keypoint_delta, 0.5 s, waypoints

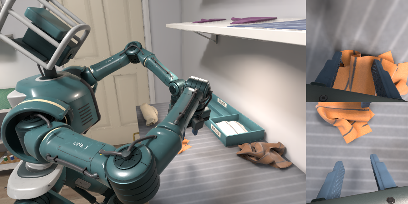R 98 382 596, -6 93 36, 92 -9 38, 44. L 85 473 764, 0 100 -1, 31 -1 -95, 50. Base. Camera 498, -3 39 92, 100 7 0

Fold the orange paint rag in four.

R500500500 L497504500493501520507501478
